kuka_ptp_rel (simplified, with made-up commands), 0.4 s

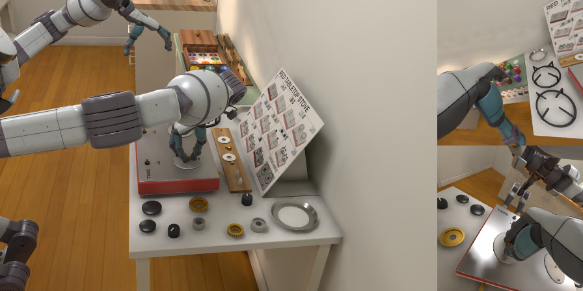R joints 148 22 -116 74 -39 104 52, 744 -84 88, 0 -3 -100, -100 7 -1, 8, tips 21 42 154, 33 68 155, 10 73 154. L joints 129 76 -59 121 73 -100 57, 643 416 243, 1 0 -100, -94 -34 -1, 119, tips 22 29 142, 30 -145 144, 6 -145 145. Torso joints 268. Base. Camera 576 -1195 843, 19 82 -53, 98 -18 8

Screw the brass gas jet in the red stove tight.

R: PTP_REL {A1 3.29, A2 10.16, A3 -2.64, A4 9.56, A5 6.54, A6 -26.32, A7 36.36}
R: GRIP(0.0)
R: SET_thumb({thumb_x 1.8, thumb_y 18.3, thumb_z -6.0})
R: SET_index({index_x -0.9, index_y -6.0, index_z -2.5})
R: SET_middle({middle_x -1.2, middle_y -8.2, middle_z -3.5})
L: PTP_REL {A1 -0.04, A2 0.11, A3 0.01, A4 -0.02, A5 0.03, A6 0.10, A7 -0.07}
